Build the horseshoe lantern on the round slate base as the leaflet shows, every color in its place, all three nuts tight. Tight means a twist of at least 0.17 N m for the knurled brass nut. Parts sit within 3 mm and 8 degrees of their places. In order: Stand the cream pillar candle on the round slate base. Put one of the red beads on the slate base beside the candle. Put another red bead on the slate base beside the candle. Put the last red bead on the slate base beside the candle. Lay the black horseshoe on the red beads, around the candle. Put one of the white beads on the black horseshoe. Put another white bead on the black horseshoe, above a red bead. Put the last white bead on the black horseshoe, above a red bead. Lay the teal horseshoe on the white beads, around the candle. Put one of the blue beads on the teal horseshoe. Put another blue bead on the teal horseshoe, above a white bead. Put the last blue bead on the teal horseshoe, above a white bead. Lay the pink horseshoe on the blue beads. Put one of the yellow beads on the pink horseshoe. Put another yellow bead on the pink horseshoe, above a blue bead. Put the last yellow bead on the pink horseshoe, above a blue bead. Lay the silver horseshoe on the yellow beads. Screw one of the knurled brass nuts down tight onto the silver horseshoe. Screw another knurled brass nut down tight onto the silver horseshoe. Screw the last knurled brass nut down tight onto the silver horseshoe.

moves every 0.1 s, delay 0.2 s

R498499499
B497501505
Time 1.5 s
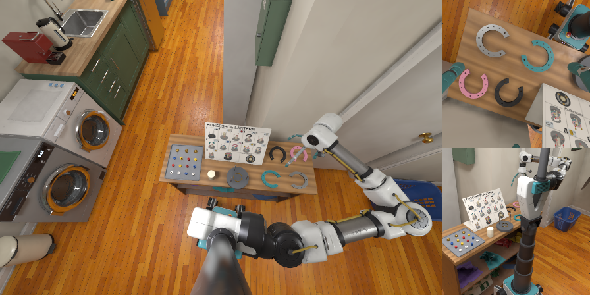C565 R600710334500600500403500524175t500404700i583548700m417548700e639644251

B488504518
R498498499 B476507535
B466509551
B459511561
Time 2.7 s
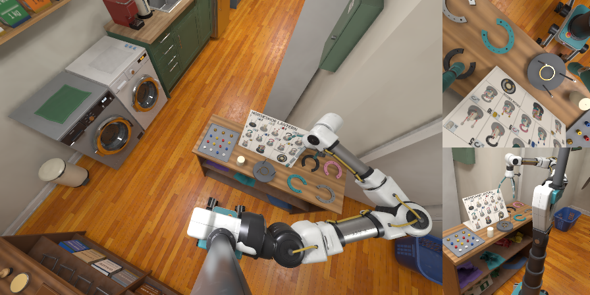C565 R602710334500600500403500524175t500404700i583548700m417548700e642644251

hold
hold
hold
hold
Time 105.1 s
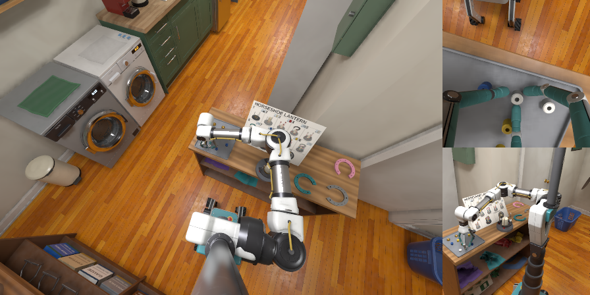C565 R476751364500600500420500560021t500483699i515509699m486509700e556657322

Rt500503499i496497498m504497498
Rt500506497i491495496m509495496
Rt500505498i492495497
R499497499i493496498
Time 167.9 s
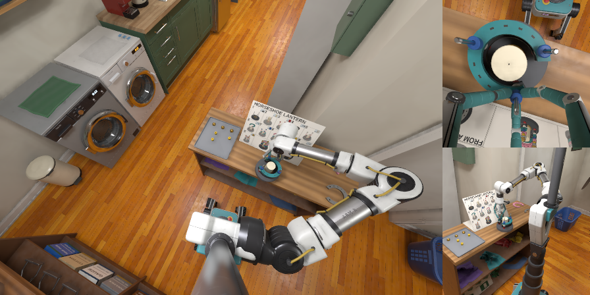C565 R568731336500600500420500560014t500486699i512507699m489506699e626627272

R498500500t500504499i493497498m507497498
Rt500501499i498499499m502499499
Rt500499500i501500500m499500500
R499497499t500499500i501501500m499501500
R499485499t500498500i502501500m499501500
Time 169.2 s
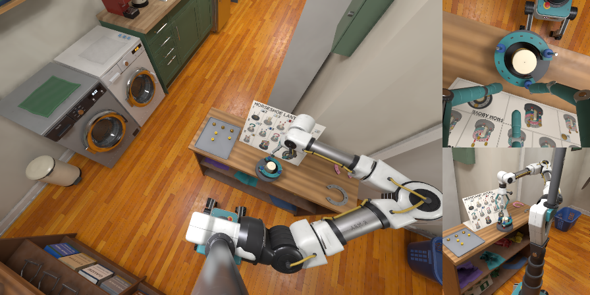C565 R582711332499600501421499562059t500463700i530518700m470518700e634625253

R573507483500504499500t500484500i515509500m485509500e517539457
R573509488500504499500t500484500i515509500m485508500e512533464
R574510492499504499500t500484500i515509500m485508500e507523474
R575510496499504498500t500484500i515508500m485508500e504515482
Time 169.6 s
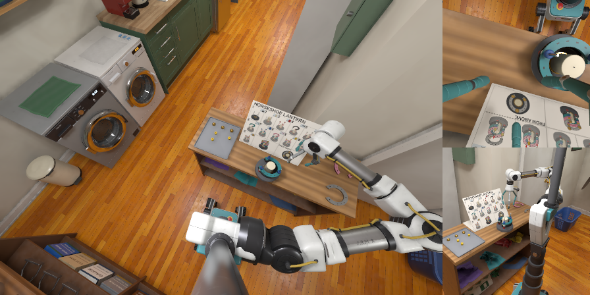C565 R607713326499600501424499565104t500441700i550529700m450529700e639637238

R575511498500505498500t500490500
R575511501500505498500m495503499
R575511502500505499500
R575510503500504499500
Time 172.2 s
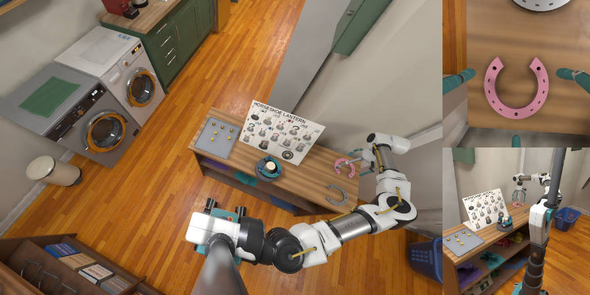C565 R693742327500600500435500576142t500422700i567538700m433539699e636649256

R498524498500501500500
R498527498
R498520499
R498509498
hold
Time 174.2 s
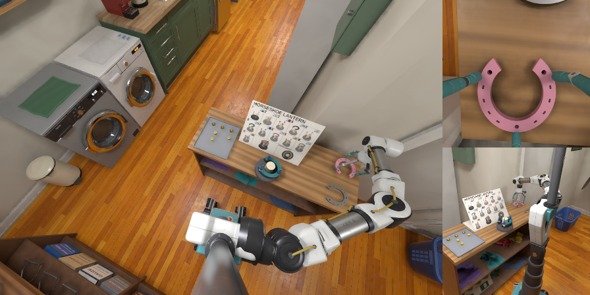C565 R693746327500600500436500577122t500433699i559534699m442534700e636651255

R452438496500507500500e506481466
R438452496500515500500e505487464
R428465496500523501500e504494468
R423474496500530501500e503498473
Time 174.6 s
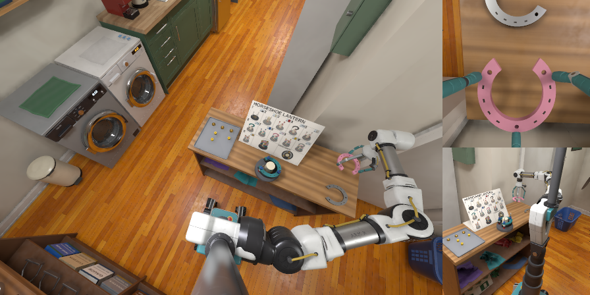C565 R679726327501600500442500581122t500433699i559534699m442534700e638643243

R421479496500534501500e502500480
R420481496500538501500e501499486
R420482497500540501500e500497492
R420481497500542501500
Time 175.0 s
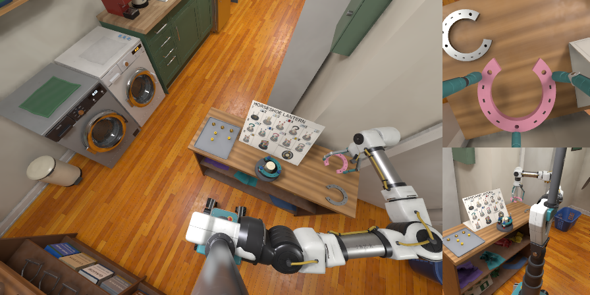C565 R653718326501600500477500597122t500433700i559534699m442534700e640643234

R420482497500543501500
R420482496500543501500
R420483496500543501500e497486511
R420484496500543501500e496483515
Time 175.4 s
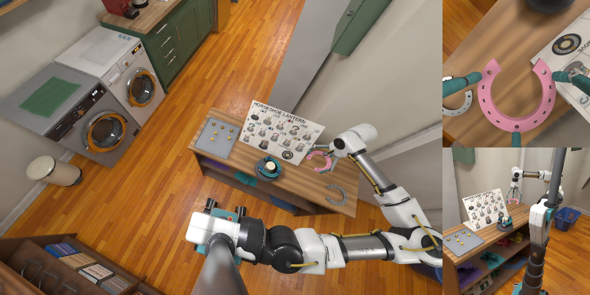C565 R626713324501600500528499596122t500433699i559534699m442534700e640641233

R419486496500542502500e494480520
R419490496500539502500e492479525
R419492497500536501500e490477530
R423495497500532501500e487476533
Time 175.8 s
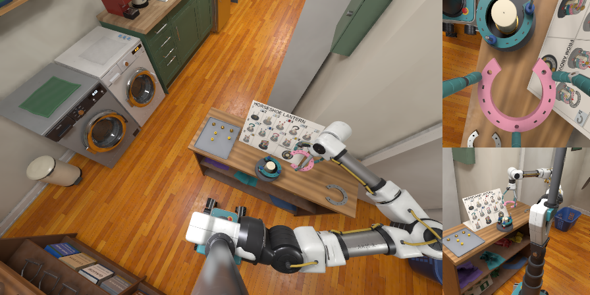C565 R598709323501600500571499570122t500433699i559534699m442534700e638633241

R429499497500527501500e486479534
R444505497500520501500e488485528
R463510497e493495519
R481511498e497500509
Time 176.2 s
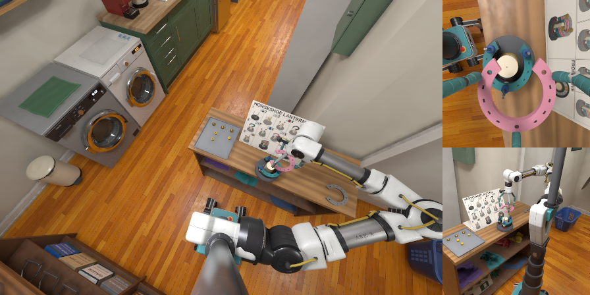C565 R574709322501600500590499543122t500433699i559534699m442534700e633625253

R492507498500501501500
hold
hold
hold
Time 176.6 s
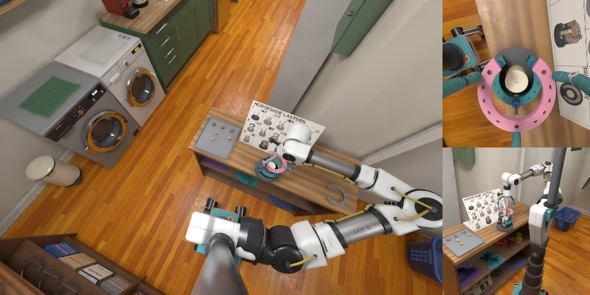C565 R570712321500600500592500539122t500433699i559534699m442534700e632624256

hold
hold
R499498500
hold
R500498500
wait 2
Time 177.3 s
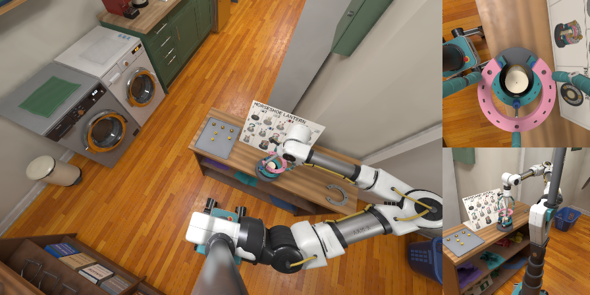C565 R570712322500600500592500539122t500433699i559534699m442534700e632624256

hold
hold
R498499499i469481499m532483498
R498501499
R498503499
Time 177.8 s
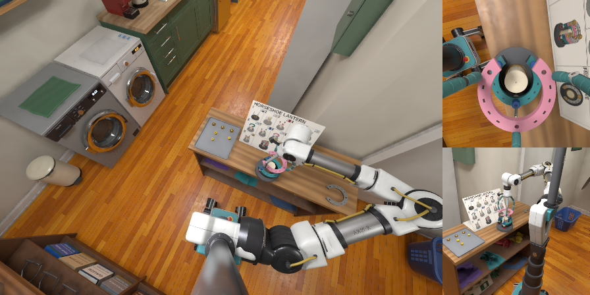C565 R570712322500600500592500539122t500433699i559534699m442534700e632624256

R498504499
R498505498
R498505498
R499505499
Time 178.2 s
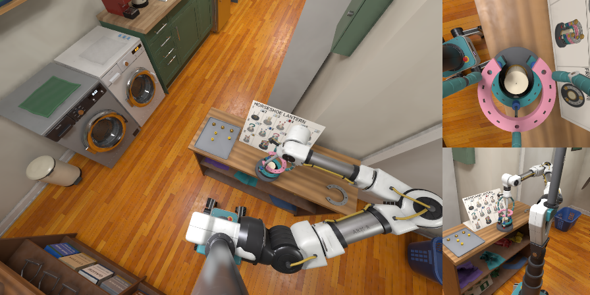C565 R570715322500600500592500539122t500433700i559534699m442534700e632625257

R499505499
R499505499
R498505499
R498504499
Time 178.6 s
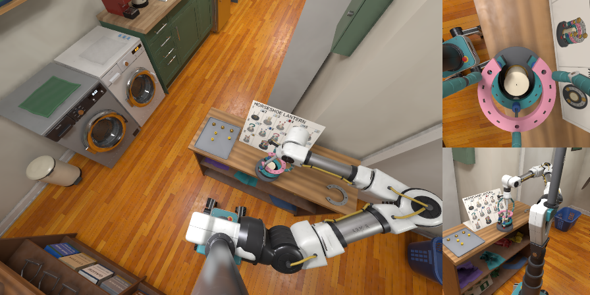C565 R570717321500600500592500539122t500433700i559534699m442534700e632627257

R499504500
R499504499
R499503499m530482499
hold
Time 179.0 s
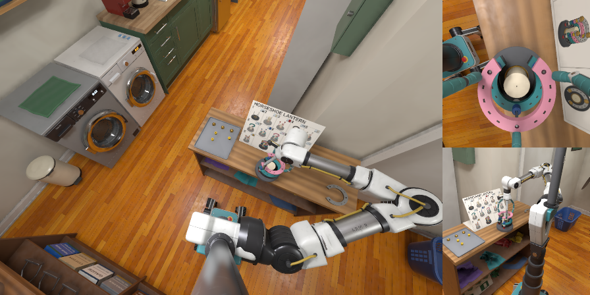C565 R570719322500600500592500539122t500433699i559534699m442534700e632628257

hold
hold
R498504499
R498511499
R499514499
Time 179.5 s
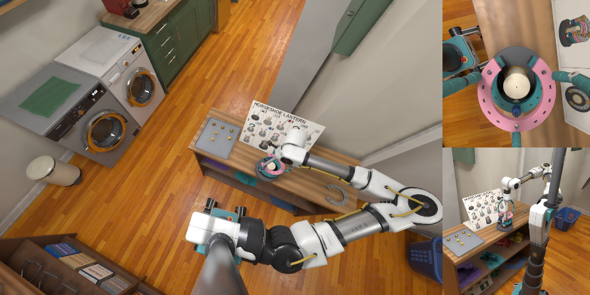C565 R570720321500600500592500539122t500433699i559534699m442534700e633628258

R499512499
R499509499
R498507499
hold
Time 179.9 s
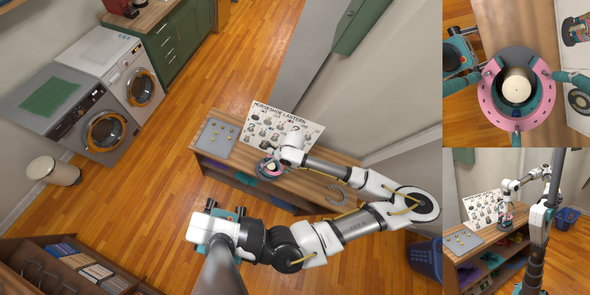C565 R570725321500600500592500539122t500433699i559534699m442534700e633631259

hold
hold
hold
R499500499t500511501i484491501m516491501
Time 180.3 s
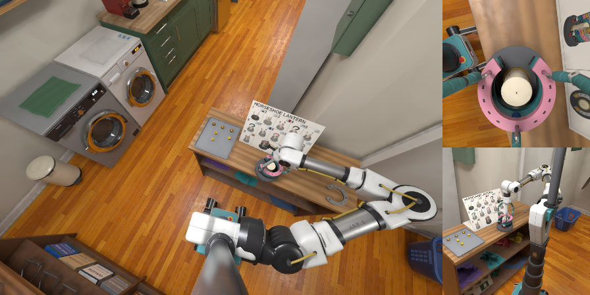C565 R570727321500600500592500539122t500433699i559534699m442534700e633631259

R499500499500501500500t500501500i500500501m500500501
Rt500499500i501500500m499500500
R498497499t500498500i501500500m499500500
R498492499t500498500i501501500m499500500
R498485500t500497500i502501500m498501500e500493495
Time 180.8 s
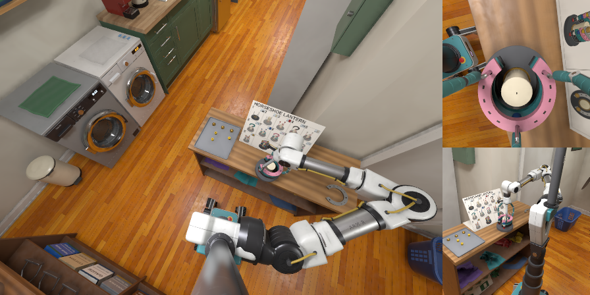C565 R570728321500600500592500538126t500432699i561535700m440535700e633632259

R499475499t500493500i505503500m494503500e499489492
R499468499i503502500m495503500e499488491
R499468499t500497500i502501500e499489491
R499472500
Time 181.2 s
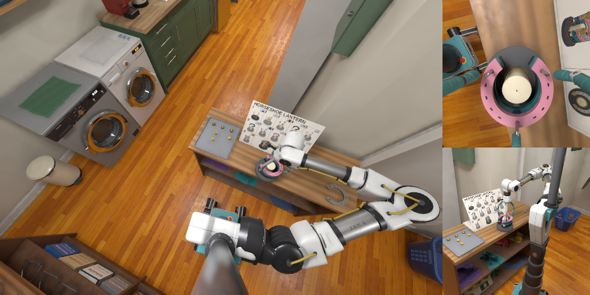C565 R570722321500600500592500538136t500426700i565537700m436537700e633628258

R499482500
hold
hold
hold
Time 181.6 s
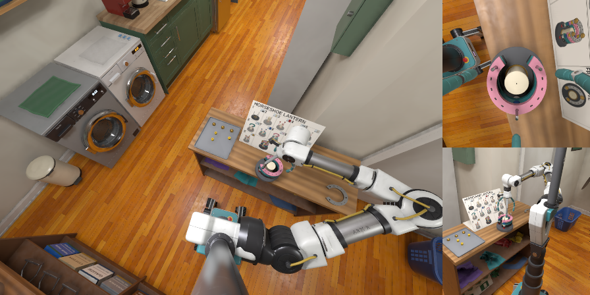C565 R570714322500600500592500538138t500424700i565538700m435538700e632625256

R492491505t500503500i498499500m501499500
R485484512500499500500t500508500i493496500m506497500
R472484525500494500500t500512500i490494500m509495500
R461491535500488500500t500512500i490494500m509495500
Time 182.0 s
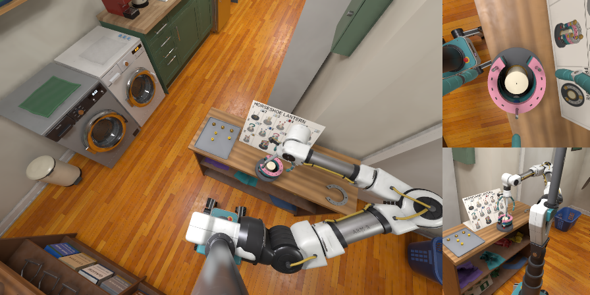C565 R568711323500600500592500539132t500428700i563536700m436537700e630623259

R453500542500478500500t500512500i490494500m509495500e468489554
R451505545500468500500t500512500i490494500m509495500e465495556
R451509545501460500500t500512500i490494500m509494500e464502554
R452511544501454500500t500512500i490494500m509494500e465510551
